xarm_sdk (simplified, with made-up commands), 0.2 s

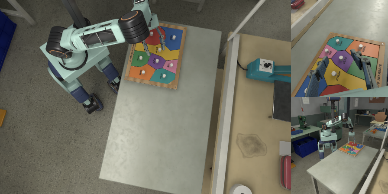R 232 377 115, 69 -20 -70, -27 -96 0, 77. Camera 570 21 1164, -15 13 -98, 63 78 1
arm.set_servo_cartesian([231.7, 377.1, 114.7, 179.6, -45.8, -15.3])
arm.set_gripper_position(473)

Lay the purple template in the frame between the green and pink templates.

arm.set_servo_cartesian([209.4, 383.9, 140.6, 179.6, -45.8, -15.6])
arm.set_gripper_position(676)
